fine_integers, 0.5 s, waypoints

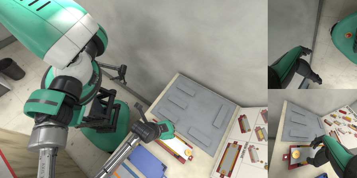R 471 -185 937, -1 0 -100, 91 42 -1, 40, tips 15 19 125, 24 74 126, 6 74 125, -10 40 63, -21 39 57. L 96 308 605, -80 -2 -60, -51 -51 69, 96, tips 15 12 123, 21 -106 124, 4 -106 125, -13 -107 122, -28 -104 102. Base. Camera 385 -340 1574, -10 50 -86, 99 13 -4
47147,-18549,93718,-16854,-26430,94,3963,1489,1933,12455,2432,7423,12590,592,7368,12530,-964,4046,6328,-2132,3907,5718,9618,30782,60491,21434,-12135,-10585,9600,1507,1198,12309,2107,-10566,12423,399,-10619,12530,-1253,-10690,12154,-2812,-10438,10221,0,0,0

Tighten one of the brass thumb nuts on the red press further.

54819,-23362,93605,-8356,-30243,-14,4015,1511,1918,12462,2332,7418,12576,590,7364,12536,-968,4004,6580,-2061,3870,5915,9630,30797,60477,21430,-12135,-10586,9600,1502,1197,12309,2112,-10565,12424,398,-10618,12530,-1256,-10691,12154,-2814,-10437,10222,7,1,0
